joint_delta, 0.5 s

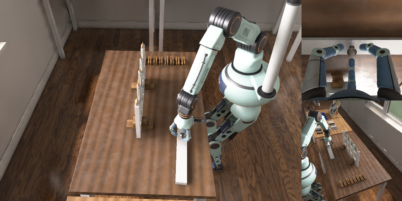R joints -46 44 100 -8 32 -2, 342 380 47, 1 1 -100, 56 83 1, 46, tips 0 -31 146, 27 16 146, -27 15 147. Torso joints 303. Base. Camera 483 1149 1097, 1 -69 -72, -100 -2 0

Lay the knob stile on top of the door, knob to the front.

R500512498495491504495t500506500i495497500m505497500 B500500500
